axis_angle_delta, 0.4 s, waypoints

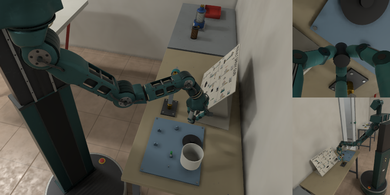R 392 476 895, 0 0 -100, -77 -64 0, 19, tips 0 -17 152, 15 9 152, -16 9 152. Base. Camera 718 -205 1735, -49 52 -70, 71 70 2

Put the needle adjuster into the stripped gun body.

position: -2.5 0.0 0.7; rotation: 0.76 0.64 -0.10 21.7; gripper: 0.4; thumb: 0.0 1.0 -0.5; index: -1.4 -0.9 -0.8; middle: 1.3 -0.7 -0.7
base: 0.0 0.0 0.0
